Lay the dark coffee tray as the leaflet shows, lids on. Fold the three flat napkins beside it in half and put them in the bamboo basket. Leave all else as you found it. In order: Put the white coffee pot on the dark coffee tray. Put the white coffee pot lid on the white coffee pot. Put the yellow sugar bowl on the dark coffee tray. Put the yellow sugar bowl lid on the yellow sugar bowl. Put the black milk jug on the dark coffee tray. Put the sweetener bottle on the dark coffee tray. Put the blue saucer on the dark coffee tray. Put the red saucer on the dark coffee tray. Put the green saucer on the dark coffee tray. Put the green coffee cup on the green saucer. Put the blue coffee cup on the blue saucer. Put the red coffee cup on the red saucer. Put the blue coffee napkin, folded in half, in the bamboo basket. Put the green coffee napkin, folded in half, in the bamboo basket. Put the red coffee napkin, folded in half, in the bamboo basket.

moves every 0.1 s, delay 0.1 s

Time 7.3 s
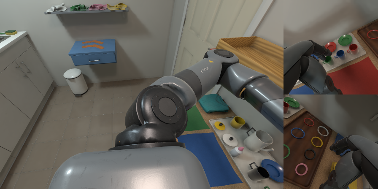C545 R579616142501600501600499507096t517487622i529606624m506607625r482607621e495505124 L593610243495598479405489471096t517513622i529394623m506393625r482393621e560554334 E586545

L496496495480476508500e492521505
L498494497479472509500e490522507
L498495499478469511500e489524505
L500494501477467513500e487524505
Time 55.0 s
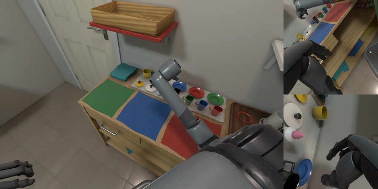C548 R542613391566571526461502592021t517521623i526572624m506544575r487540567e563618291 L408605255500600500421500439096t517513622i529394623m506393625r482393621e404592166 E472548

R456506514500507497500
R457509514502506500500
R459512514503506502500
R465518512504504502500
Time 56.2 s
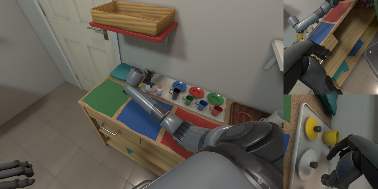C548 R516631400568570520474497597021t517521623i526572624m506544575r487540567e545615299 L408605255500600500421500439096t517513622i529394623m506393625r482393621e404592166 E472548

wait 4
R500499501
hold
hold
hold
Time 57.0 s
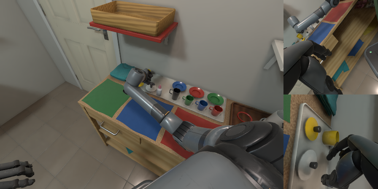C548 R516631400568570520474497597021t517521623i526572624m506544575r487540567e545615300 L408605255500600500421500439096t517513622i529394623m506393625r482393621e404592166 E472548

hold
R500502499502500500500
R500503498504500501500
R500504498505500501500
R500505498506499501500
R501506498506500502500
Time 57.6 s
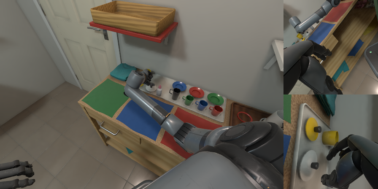C548 R516632400567570524474492596021t517521623i526572624m506544575r487540567e546616298 L408605255500600500421500439096t517513622i529394623m506393625r482393621e404592166 E472548

R501505498506500502500
R501506498506500501500
R500506498506500501500
R500506498505500501500
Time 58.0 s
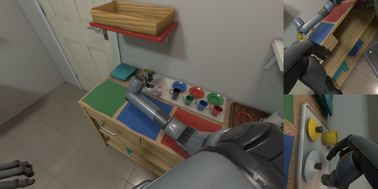C548 R516635399566569531474482595021t517521623i526572624m506544575r487540567e549618294 L408605255500600500421500439096t517513622i529394623m506393625r482393621e404592166 E472548

R500506499
R501506500502500500500
R500506500
R500506500
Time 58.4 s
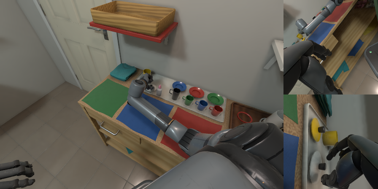C548 R516637399565568534474478594021t517521623i526572624m506544575r487540567e550619293 L408605255500600500421500439096t517513622i529394623m506393625r482393621e404592166 E472548

R500504499
R501503499
R500502500
hold
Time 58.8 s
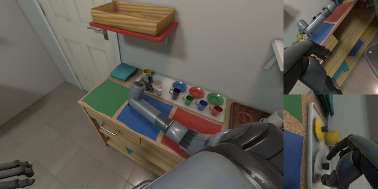C548 R516639399565568534474477594021t517521623i526572624m506544575r487540567e550619293 L408605255500600500421500439096t517513622i529394623m506393625r482393621e404592166 E472548

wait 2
Rt500504500i500498500
Rt500505500i500497500
Rt500505500i500497500
Rt500504500i500497500
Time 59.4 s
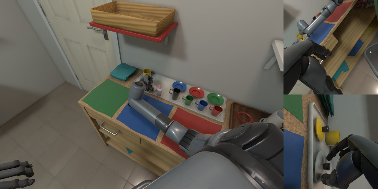C548 R516640399565568534474477594017t517523623i526571624m506544575r487540567e550619293 L408605255500600500421500439096t517513622i529394623m506393625r482393621e404592166 E472548

Rt500504500i500497500
Ri500497500
Rt500503500i500497500
Rt500503500i500497500
Rt500503500i500497500
Rt500503500i500497500
Rt500503500i500497500
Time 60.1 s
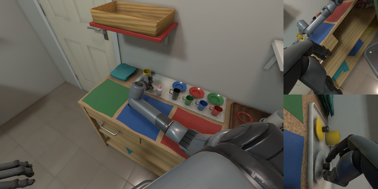C548 R516640399565568534474477594006t517531623i525564624m506544575r487540567e550619293 L408605255500600500421500439096t517513622i529394623m506393625r482393621e404592166 E472548

Rt500504500i500497500
Rt500501500i500496500
Rt500503499i500497499r500500499
Rt501507497i500493497m500500497r500500497
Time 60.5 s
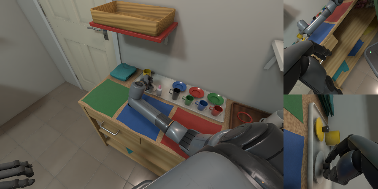C548 R516639399565568534474477594004t517532624i525562625m506544575r487540567e550619293 L408605255500600500421500439096t517513622i529394623m506393625r482393621e404592166 E472548

Rt501513496i499489496
Rm500500497r500500497
Rt502511497i499490497m500500497r500500497
Rm500500497r500500497
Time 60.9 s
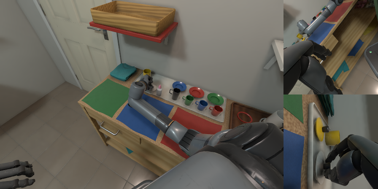C548 R516640399565568534474477594002t516535623i525561624m506544572r487540563e550619293 L408605255500600500421500439096t517513622i529394623m506393625r482393621e404592166 E472548

Rm500500497r500500497
Rm500500497r500500497
R500499500
R500493501m500500497r500501497
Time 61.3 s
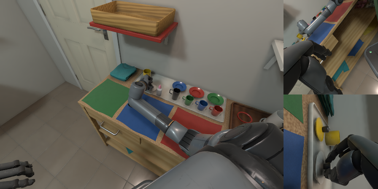C548 R516639399565568534474477594002t516534623i525561624m506544568r487540560e550619293 L408605255500600500421500439096t517513622i529394623m506393625r482393621e404592166 E472548

R501485502500501501500
R505475505500504501500m500500497
R509468509499507500500t503511497m500501498r500501499
R512465511498510500500
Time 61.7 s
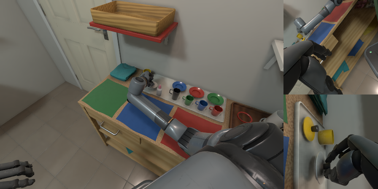C548 R517632400566569532478477595002t516534623i525561624m506544565r487541557e549618294 L408605255500600500421500439096t517513622i529394623m506393625r482393621e404592166 E472548

R517466510498511500500
R525472504499505500500
R533480498499497500500
R539488494499491500500
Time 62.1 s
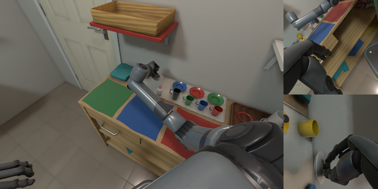C548 R527619403568569523488480597002t516535623i525561624m506545564r487542557e547615300 L408605255500600500421500439096t517513622i529394623m506393625r482393621e404592166 E472548

R541492491500488501500
R541494490501487501500e544503475
R541494490501487500500
R541494490500487500500
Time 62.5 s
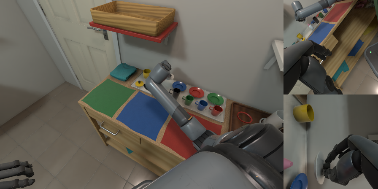C548 R543615399563570535471480593002t516535623i525561624m506545564r487542557e563617291 L408605255500600500421500439096t517513622i529394623m506393625r482393621e404592166 E472548

R541494489500488500500
R540493489500489500500
R540494488500489500500
R540495486500491500500
